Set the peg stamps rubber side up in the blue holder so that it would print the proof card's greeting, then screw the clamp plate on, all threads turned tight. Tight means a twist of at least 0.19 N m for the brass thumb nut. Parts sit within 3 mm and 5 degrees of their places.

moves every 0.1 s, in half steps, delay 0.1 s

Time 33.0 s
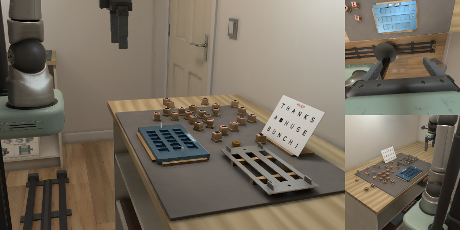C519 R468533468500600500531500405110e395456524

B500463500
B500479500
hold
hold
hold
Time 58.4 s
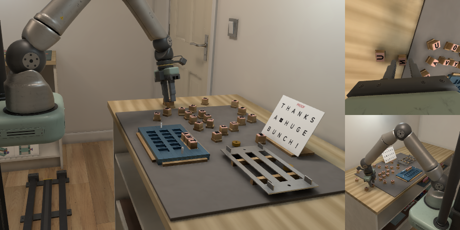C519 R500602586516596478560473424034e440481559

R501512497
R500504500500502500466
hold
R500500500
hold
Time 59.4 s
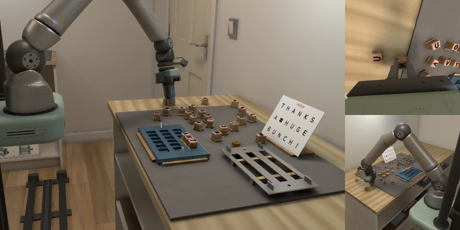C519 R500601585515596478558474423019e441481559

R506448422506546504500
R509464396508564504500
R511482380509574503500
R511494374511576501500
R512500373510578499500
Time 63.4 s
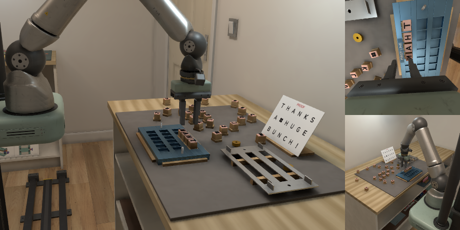C519 R516592500499600500404499471031e448477521

R598502554501510497500
R596508552501510497500
R585508545499508498500
R561508532499506498500
R536506520
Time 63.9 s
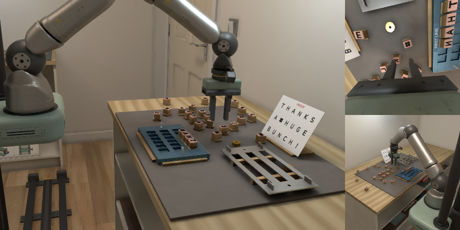C519 R539593512500600500402500479034e461490528

R515502508502502499500
hold
hold
hold
R500510500
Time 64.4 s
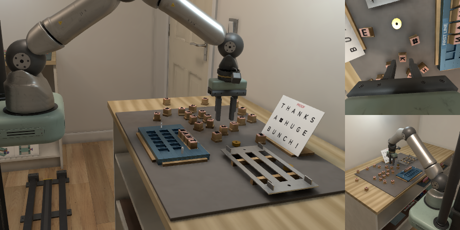C519 R543594514500600500402500481034e464494529

R500522500
R500534500
R500538500
R500532500
R500522500
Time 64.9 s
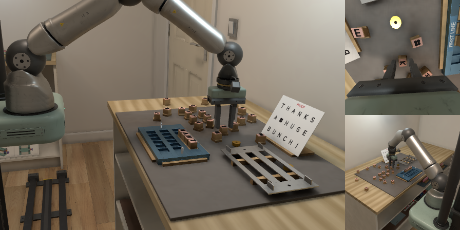C519 R544600514500600500402500481034e466497529

R498512501
R498506501500500500466
hold
R500500500
hold
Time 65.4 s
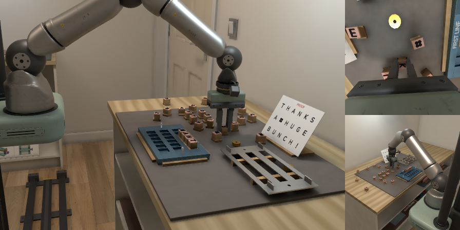C519 R543603514500600500402500480019e467498529

R500498500
R500488500
R496474499
R477454493500498500500
R453444484500496500500
R419452472500492500500
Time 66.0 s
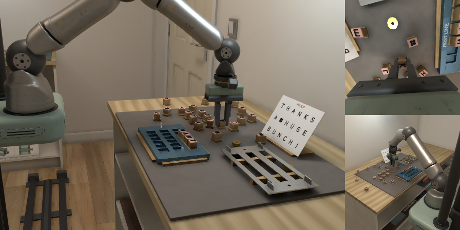C519 R540596513500600500402500479019e464494528

R395474463500490500500
R385492460500490500500
R391502463499490503500
R419506472499492503500
R450506483501494502500
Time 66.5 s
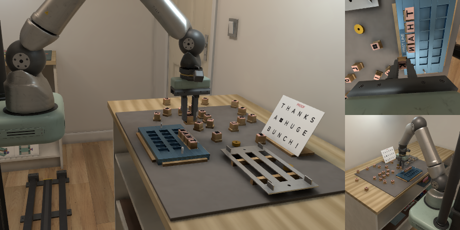C519 R512592504501600500404501471019e447476524

R477504493
hold
hold
hold
R502508499
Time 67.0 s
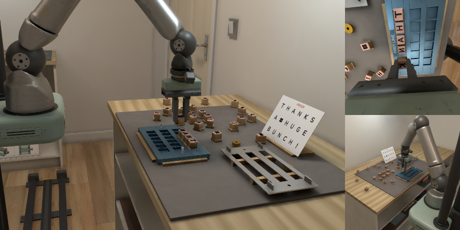C519 R508592503500600500405500469019e444473523

R502518499498502501500
R502526499
R500528500
R500526500
R500522500
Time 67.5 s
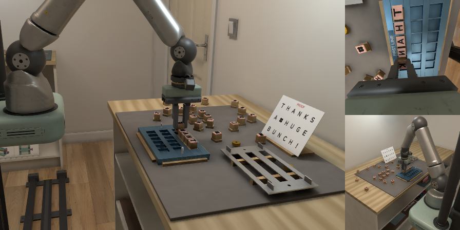C519 R508598502499600500405499470019e447475523

R498516501
R498514501
hold
hold
hold
R499500498500500500512
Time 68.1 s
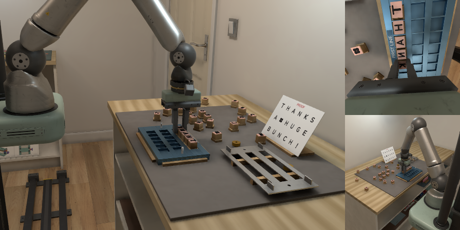C519 R508601503500600500405500470019e449477523

hold
hold
hold
R500494500
R500484500
R498470507
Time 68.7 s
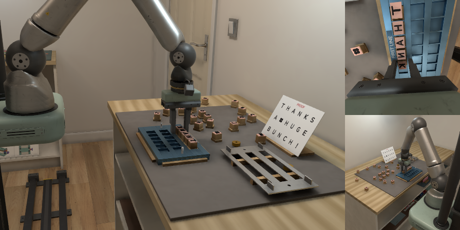C519 R508601502500600500405500470031e448477523

R492458520500504500500
R480462542500510500500
R467478572500516500500
R457492597500520500503
R449500612500524500500
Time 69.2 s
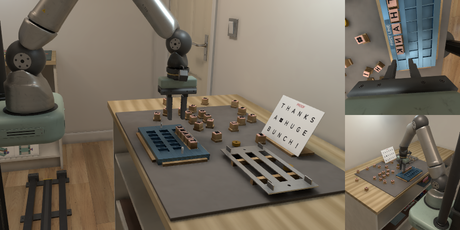C519 R503592512500600500403500476031e440471528

R448504615500526500500e459484541
R448508610500524500500e465488539
R458506588500520500500
R473504558500514500500
R485504530
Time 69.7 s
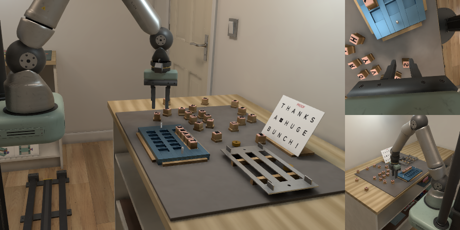C519 R490593540500600499400500498034e430467540

R494502513
hold
hold
R499500498500502500500
hold
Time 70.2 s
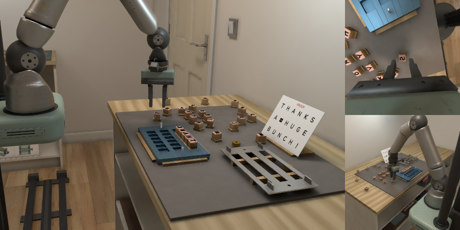C519 R488594544500600499400500501034e429467541

R500500500
R502506499
R502518499
R502528499
R500536500
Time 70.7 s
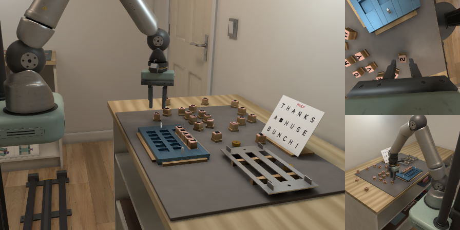C519 R489595544500600499400500502034e430468542

R499536498503500501500
R499530498
R500518500
hold
R500500500499500498466
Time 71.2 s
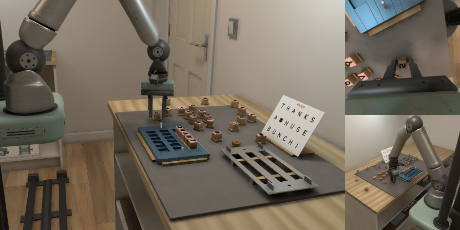C519 R488603544499600500400499502034e436471543

hold
hold
R502500499
R502494499
R502482499
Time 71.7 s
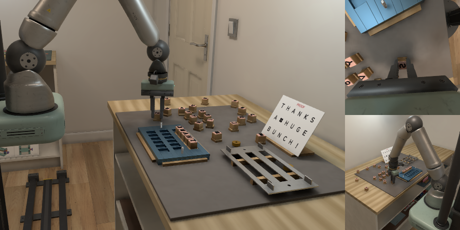C519 R489603544500600500400500501019e435471543

R506464487500496500500
R516446465501490502500
R532446437501482502500
R547466406500476500500
R556486390500472500500
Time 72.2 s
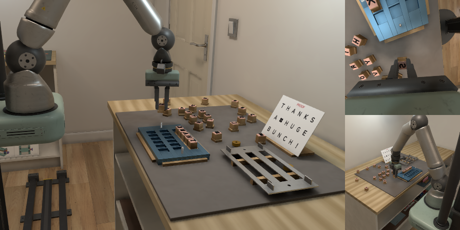C519 R494592534500600500400500491019e432467538

R555500387498470501500
R545506407498474501500
R532508437499482498500
R518506465499490498500
hold
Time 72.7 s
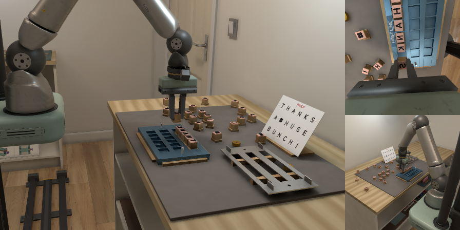C519 R505593510500600500405500470019e441472526

hold
hold
hold
R500508500
R500516500501502502500
R500524500
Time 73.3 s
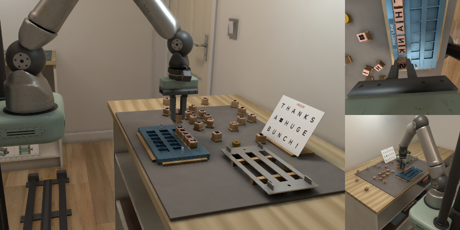C519 R506593509500600500405500469019e442472525

R500528500
R500526500
R498522501
R497514499
R497510499
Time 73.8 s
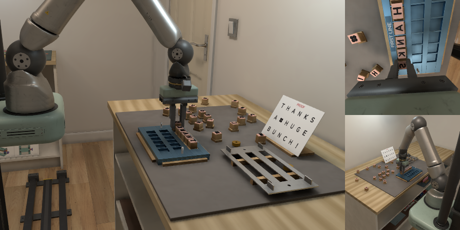C519 R506599509499600500405499470019e446475525

hold
hold
hold
R498500501500500500512
hold
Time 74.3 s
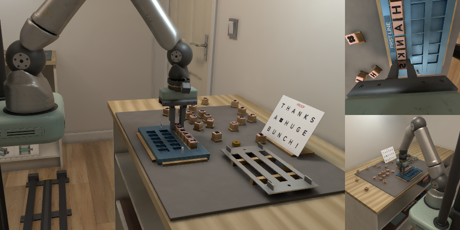C519 R506601509500600500405500470021e447476525

R500500500
hold
R502494499
R500486500
R499472504500496500500
R500460513500490500500
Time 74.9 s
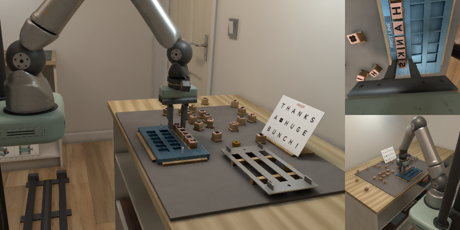C519 R505599509500600500405500469031e446475525

R505460534500474500500
R506474563500454500500
R509490590500436500503
R512498610500420500500
R513502620500412500500
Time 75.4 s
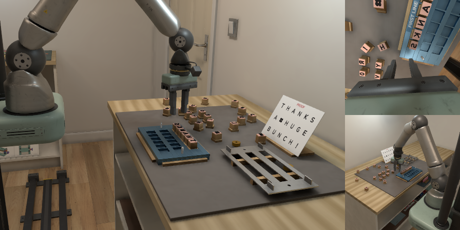C519 R507592522500600500420500440034e441472528

R512504623500410500500
R512506616500414500500
R510506606500422500500
R507504584501438502500
R504504556503460501500
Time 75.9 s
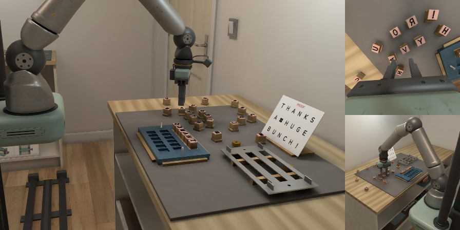C519 R510593556500600499495499400034e444475536

R503502528502478499500
R501500510
hold
R500500500
hold
R500506500
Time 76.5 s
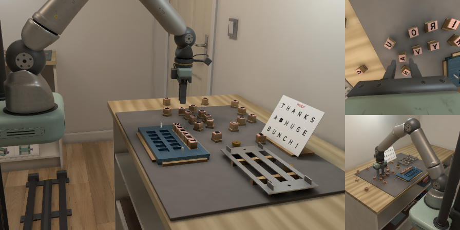C519 R511593562500600500510500400034e446477538

R500518500
R500530500
R500536500
R500536500
R500528500
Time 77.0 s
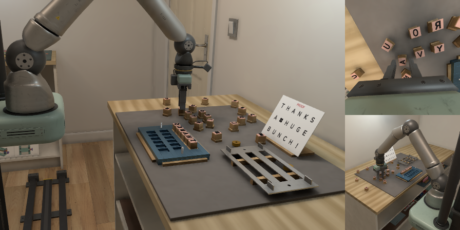C519 R511600562500600500509500400034e448479539

R500518500
R500508500
R500502500500500500466
hold
hold
